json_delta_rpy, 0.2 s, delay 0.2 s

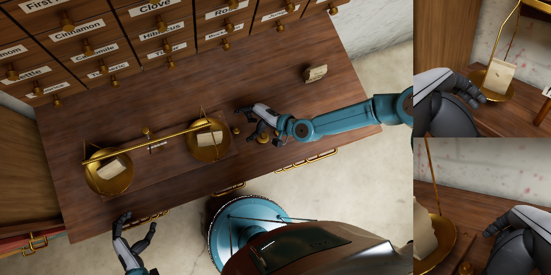R 473 -38 64, -3 62 -79, 100 5 0, 57, tips 15 -2 125, 15 98 126, 6 43 75. L 298 352 149, 60 -55 -58, -67 -74 0, 61, tips 16 -9 124, 21 -85 126, 4 -85 125. Camera 299 154 1081, 17 -6 -98, -34 -94 0

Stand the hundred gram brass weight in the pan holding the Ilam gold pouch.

{"right": {"position": {"x": -0.3, "y": 6.7, "z": -17.0}, "grip": 0.36, "thumb": {"thumb_x": 0.0, "thumb_y": 7.7, "thumb_z": -0.2}, "index": {"index_x": 0.1, "index_y": -6.3, "index_z": -0.1}}}
